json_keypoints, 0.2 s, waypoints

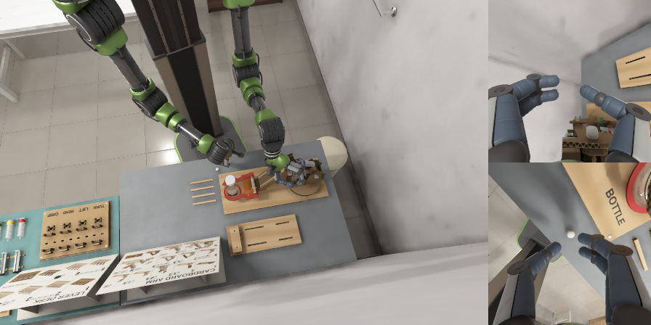R 381 11 862, 0 0 -100, 70 -71 0, 26, tips 0 -22 146, 12 21 147, -12 21 146. L 686 170 1106, 85 31 -42, -19 -57 -80, 28, tips 0 23 130, 12 -22 131, -12 -22 131. Base. Camera 879 -124 2096, -34 15 -93, 43 90 -1
{"right": {"points": [380.5, 10.9, 981.7, 364.6, 26.8, 861.7, 396.6, -5.6, 861.8], "thumb": [0.0, -21.7, 145.6], "index": [11.5, 20.8, 146.7], "middle": [-11.5, 21.1, 146.1]}, "left": {"points": [583.8, 133.2, 1156.5, 681.8, 156.9, 1087.1, 690.7, 184.0, 1125.3], "thumb": [0.0, 22.7, 129.8], "index": [11.5, -22.1, 130.7], "middle": [-11.5, -22.2, 130.8]}, "base": [0.0, 0.0, 0.000]}

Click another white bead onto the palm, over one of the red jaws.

{"right": {"points": [380.3, 10.9, 981.8, 364.3, 27.0, 861.8, 396.6, -5.7, 861.9], "thumb": [0.0, -21.9, 146.1], "index": [11.5, 20.6, 147.0], "middle": [-11.5, 21.4, 146.2]}, "left": {"points": [593.7, 149.4, 1160.4, 682.9, 181.7, 1083.0, 685.4, 216.9, 1115.7], "thumb": [0.0, 22.6, 129.8], "index": [11.5, -22.5, 130.6], "middle": [-11.5, -22.3, 130.8]}}
